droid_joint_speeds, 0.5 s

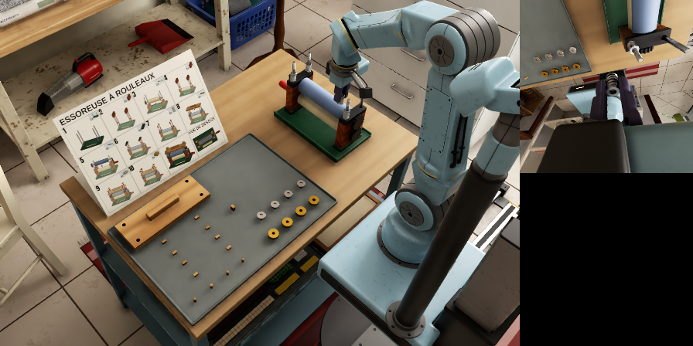R joints 3 3 -10 123 -16 63 -29, 396 -71 259, 0 1 -100, -3 -100 -1, 16. Torso joints 498. Base. Camera -168 756 1168, 45 -43 -78, -69 -72 0

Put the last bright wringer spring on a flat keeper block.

[0.31, 0.17, -0.21, -0.27, 0.02, 0.13, -0.59, 0.99, 0.000, 0.000, 0.000, 0.000]
